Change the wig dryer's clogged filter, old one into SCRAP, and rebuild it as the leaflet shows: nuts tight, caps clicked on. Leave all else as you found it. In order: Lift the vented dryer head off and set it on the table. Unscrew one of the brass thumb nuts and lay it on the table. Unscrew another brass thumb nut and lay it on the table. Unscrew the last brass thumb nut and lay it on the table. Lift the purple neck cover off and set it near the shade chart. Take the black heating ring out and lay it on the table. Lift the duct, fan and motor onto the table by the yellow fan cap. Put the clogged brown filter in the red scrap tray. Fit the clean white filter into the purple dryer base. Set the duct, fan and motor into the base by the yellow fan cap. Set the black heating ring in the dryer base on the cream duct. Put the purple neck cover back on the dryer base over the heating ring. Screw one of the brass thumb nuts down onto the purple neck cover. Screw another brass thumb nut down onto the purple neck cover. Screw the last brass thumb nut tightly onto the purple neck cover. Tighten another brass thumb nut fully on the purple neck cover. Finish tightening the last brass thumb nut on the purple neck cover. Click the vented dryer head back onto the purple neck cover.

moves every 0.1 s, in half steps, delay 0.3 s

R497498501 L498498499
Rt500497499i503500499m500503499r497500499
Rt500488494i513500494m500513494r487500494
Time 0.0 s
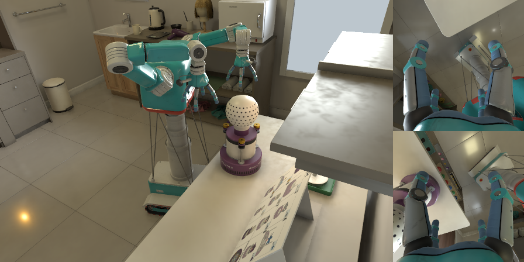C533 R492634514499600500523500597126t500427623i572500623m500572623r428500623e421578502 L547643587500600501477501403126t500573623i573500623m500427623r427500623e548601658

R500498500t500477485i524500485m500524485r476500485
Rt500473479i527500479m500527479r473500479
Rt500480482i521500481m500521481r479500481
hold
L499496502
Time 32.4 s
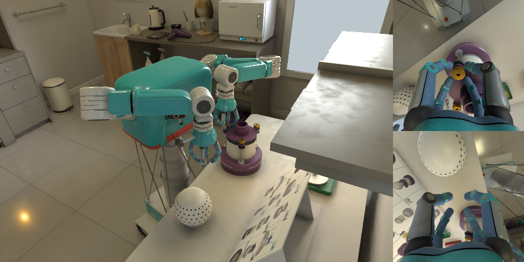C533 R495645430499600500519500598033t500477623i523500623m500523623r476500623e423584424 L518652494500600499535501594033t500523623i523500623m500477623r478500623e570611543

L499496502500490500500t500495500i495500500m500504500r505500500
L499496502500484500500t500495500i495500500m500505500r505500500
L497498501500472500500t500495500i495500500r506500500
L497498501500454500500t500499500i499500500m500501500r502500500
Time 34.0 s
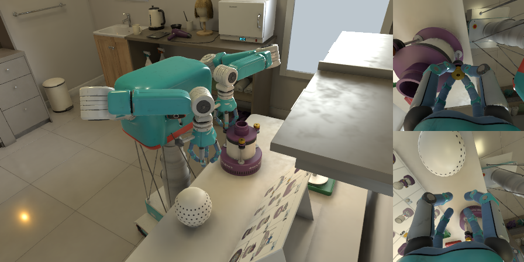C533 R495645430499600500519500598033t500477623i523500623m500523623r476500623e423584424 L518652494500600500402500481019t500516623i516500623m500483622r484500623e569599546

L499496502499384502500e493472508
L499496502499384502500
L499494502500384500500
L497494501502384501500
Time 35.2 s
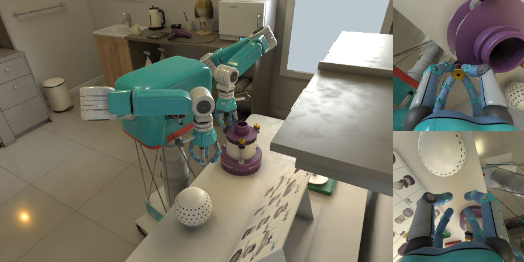C533 R495645430499600500519500598033t500477623i523500623m500523623r476500623e423584424 L518652494499600500594501466019t500516623i516500623m500483622r484500623e562582550

L496494500500432500500
hold
hold
hold
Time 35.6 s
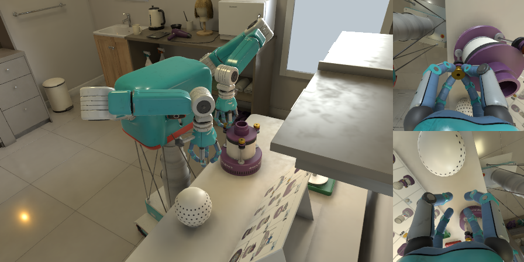C533 R495645430499600500519500598033t500477623i523500623m500523623r476500623e423584424 L518652494499600500593501536019t500516623i516500623m500483622r484500623e558575552

L497498501500500500500
hold
L497496501
hold
L497498501500500500500
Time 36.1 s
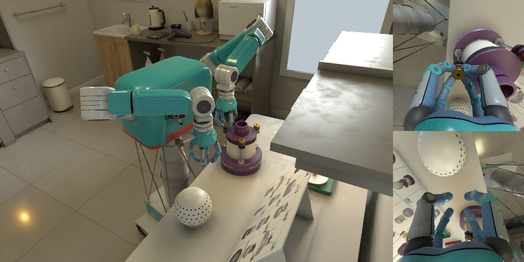C533 R495645430499600500519500598033t500477623i523500623m500523623r476500623e423584424 L518652494500600500592500538019t500516623i516500623m500483622r484500623e558575551

hold
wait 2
L497496501500506500500t500491495i486501493m500512494r514501493
L496494500500516500500t500497499i496500499m500504499r504500499
L496494500498534499500t500501500i501500500m500499500r499500500
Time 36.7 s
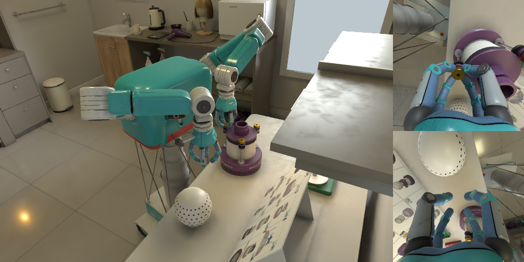C533 R495645430499600500519500598033t500477623i523500623m500523623r476500623e423584424 L518652494500600500592501538019t500516623i516500623m500483622r484500623e558575551

L496496500498552499500t500502500i502500500m500498500r498500500
L497496501500578500500t500503499i503500499m500496499r497500499
L499496502500604500500t500503499i504500499m500496500r496500499
L499498502498614499500i503500500m500498500
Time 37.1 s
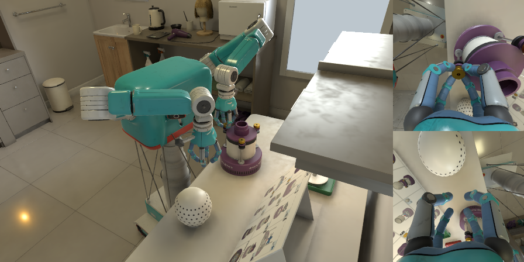C533 R495645430499600500519500598033t500477623i523500623m500523623r476500623e423584424 L518652494499600500599501515023t500519623i518500623m500482623r482500624e559577551

L499498502499614497500r498500500
L499498502499616497500i501500500m500499500r498500500
L500498500501616498500i501500500
L499498502501614498500t500501501m500498501e509524493
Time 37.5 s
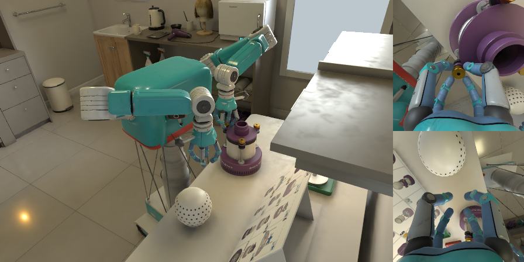C533 R495645430499600500519500598033t500477623i523500623m500523623r476500623e423584424 L518652494499600500580501439029t500521622i521500623m500480622r479500623e564584550

L497498501500616500500
L497496501498616499500
L499498502498614499500
L499498502501616498500
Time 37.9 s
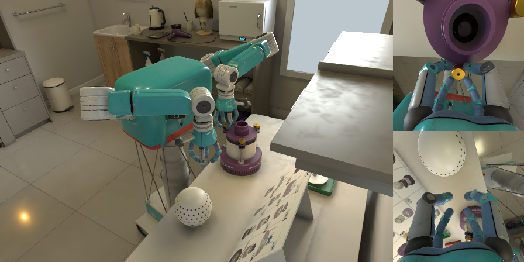C533 R495645430499600500519500598033t500477623i523500623m500523623r476500623e423584424 L518652494500600501505501400031t500522623i522500623m500478623r477500623e566590548

L499498502501616498500
L500498500498614499500e506520496
L499498502500616500500
L499496502501618498500
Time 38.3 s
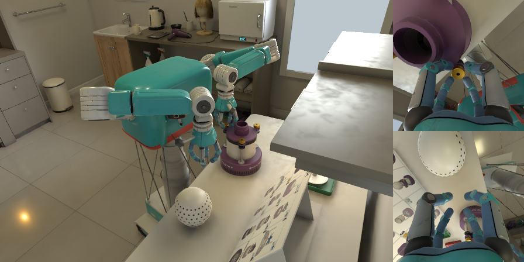C533 R495645430500600500519500598033t500477623i523500623m500523623r476500623e423584424 L518651494501600501428501431032t500523623i522500623m500478623r477500623e568597546

L497498501500614500500
L499498502500614500500
L499498502498616499500
L497498501498616499500
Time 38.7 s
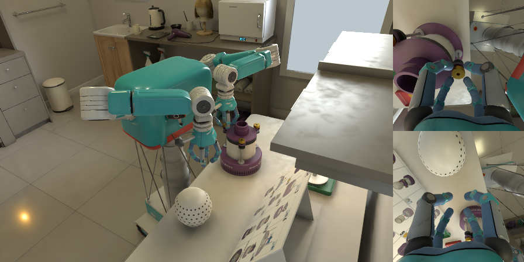C533 R495645430500600500519500598033t500477623i523500623m500523623r476500623e423584424 L518651494501600501401500511032t500523623i522500623m500478623r477500623e569602545

L499498502501616498500e501514496
L500498500501616498500
L499498502501616498500
L499498502500616500500
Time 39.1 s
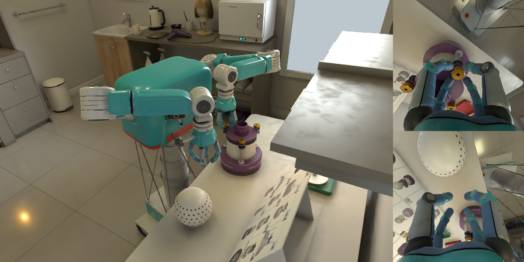C533 R495645430499600500519500598033t500477623i523500623m500523623r476500623e423584424 L518652494500600500444501583031t500523623i522500623m500478623r477500623e570606544

L499496502500606500500
L497498501498568499500
L497498501498524499500
L497498501500504500500
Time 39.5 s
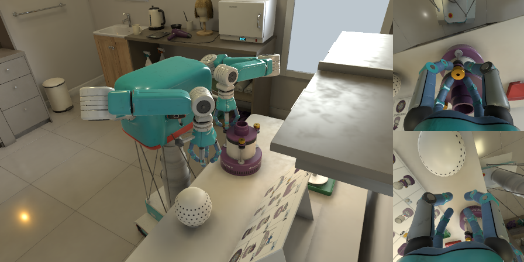C533 R495645430499600500519500598033t500477623i523500623m500523623r476500623e423584424 L518651494500600500524500597032t500523623i522500623m500478623r477500623e570610544

hold
Lt500495500i497500501m500504500r503500501
L499496502500498500500t500494500i496500501m500505500r504500501
L499496502500496500500t500494500i495500500m500505500r504500500
L499496502500492500500t500494500i494500500m500505500r506500500
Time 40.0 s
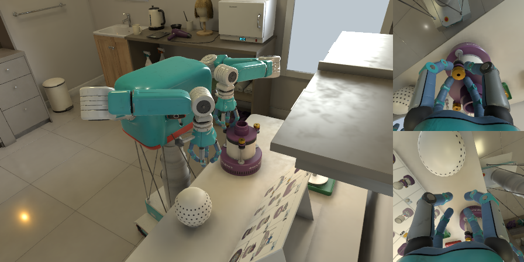C533 R495645430499600500519500598033t500477623i523500623m500523623r476500623e423584424 L518652494500600499534501594031t500522623i522500623m500478623r477500623e570611543

L500498500500484500500t500499500i494500500m500501500r506500500
L500498500500470500500t500496498i496500498m500505498r504500498
L497498501500452500500t500491495i489500494m500513494r510500494
L497498501500424500500t500485492i482500489m500519490r517500490
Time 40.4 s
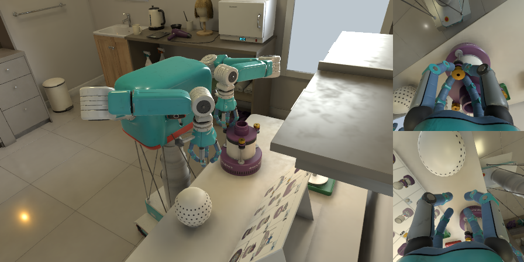C533 R495645430499600500519500598033t500477623i523500623m500523623r476500623e423584424 L518651494500600499530501595023t500517624i518500624m500481624r481500624e570611544

L500496500500400500500t500485492i480500488m500521488r519500489
L500496500500388500500i481500489m500520489e498474506
L500496500500384500500
L499496502500382500500r518500491
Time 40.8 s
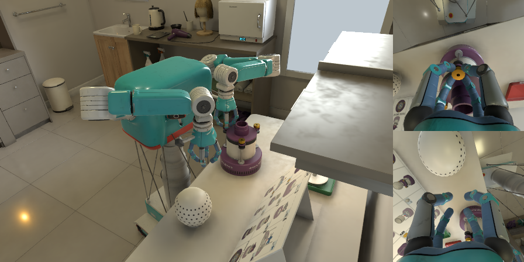C533 R495645430499600500519500598033t500477623i523500623m500523623r476500623e423584424 L518652494500600500485501599020t500516623i516500623m500483623r483500623e570609544

L499494502499384502500
L499496502499384502500
L499496502500386500500
L499494502500386500500e493472506
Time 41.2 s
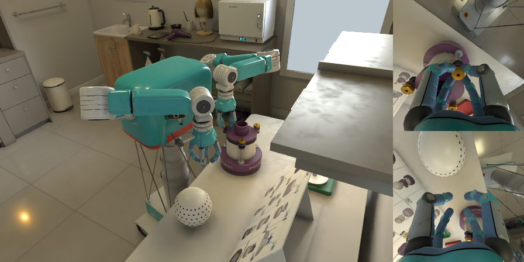C533 R495645430499600500519500598033t500477623i523500623m500523623r476500623e423584424 L518652494501600500415501553020t500516623i516500623m500483623r483500622e570604545

L499494502500384500500
L499494502500384500500
L499494502499384502500
L499494502499384502500e494472509
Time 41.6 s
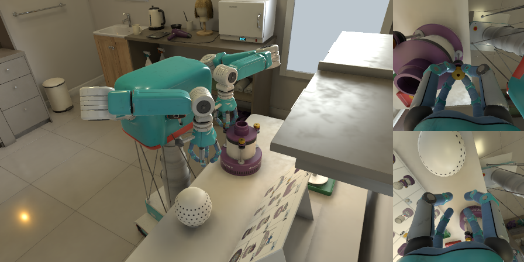C533 R495645430499600500519500598033t500477623i523500623m500523623r476500623e423584424 L518652494501600501405501470020t500516623i516500623m500483623r483500623e568598546

L497494501500384500500
L497494501500384500500
L497494503499384502500
L497494503499386502500e489468511
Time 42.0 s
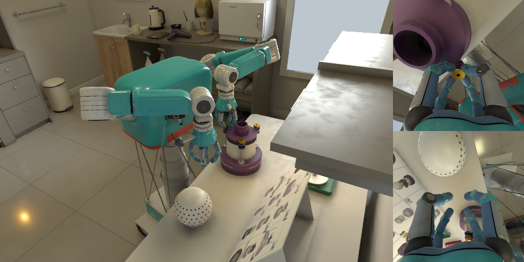C533 R495644430500600500519500598033t500477623i523500623m500523623r476500623e423584424 L518652494500600501461501408020t500516623i516500623m500483623r483500623e567593547

L497494503499386502500
L497494503502384501500
L496494500502384501500
L496494500500386500500
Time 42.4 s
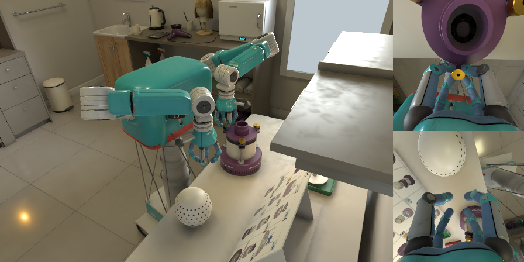C533 R495645430499600500519500598033t500477623i523500623m500523623r476500623e423584424 L518652494499600500545501411020t500516623i516500623m500483623r483500623e565587549

L496494500499386502500e479464509
L496494500499384502500
L496494500499392502500
L496494500500432500500
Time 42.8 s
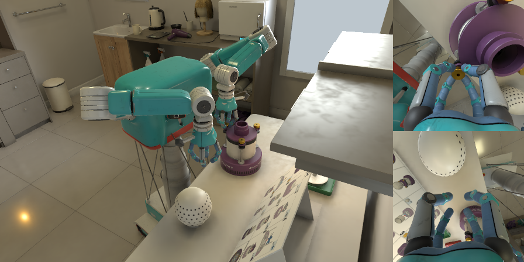C533 R495645430499600500519500598033t500477623i523500623m500523623r476500623e423584424 L518652494500600500597500475020t500516623i516500623m500483623r483500623e561580551

L496494500500476500500
hold
hold
L497498501500500500500
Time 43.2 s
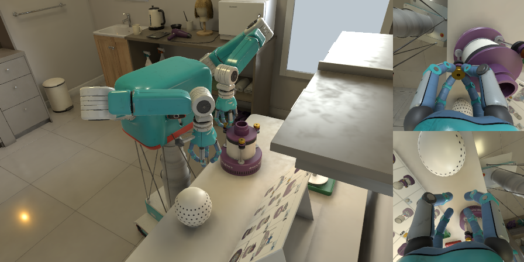C533 R495645430499600500519500598033t500477623i523500623m500523623r476500623e423584424 L518652494500600500593500537020t500516623i516500623m500483623r483500623e558575551

hold
L497496501
hold
L497498501500500500500
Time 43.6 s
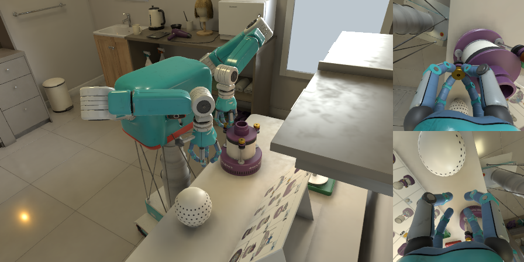C533 R495645430499600500519500598033t500477623i523500623m500523623r476500623e423584424 L518652494500600500592500538020t500516623i516500623m500483623r483500623e558575552

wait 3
L497496501500508500500t500490495i487501494m500514494r513501494
L496494500500516500500t500497499i496500499m500504499r504500499
L496494500498532499500t500501500i501500500m500499500r499500500
L496494500498552499500t500502500i502500500m500498500r498500500
L497496501500580500500t500503499i503500499m500496499r497500499
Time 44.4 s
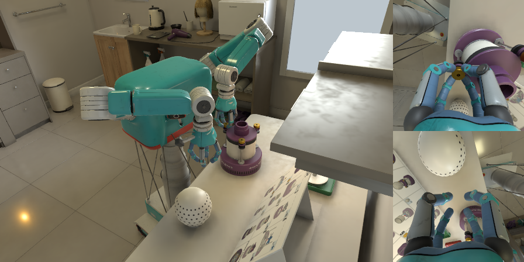C533 R495645430499600500519500598033t500477623i523500623m500523623r476500623e423584424 L518652494500600500594500535020t500516623i516500623m500483623r483500623e558576551

L500498500500604500500t500503499i504500500m500495500r496500500
L500498500500614500500i503500500m500497500r497500500
L499498502499616497500
L499498502499614497500t500501500i501500500m500499500
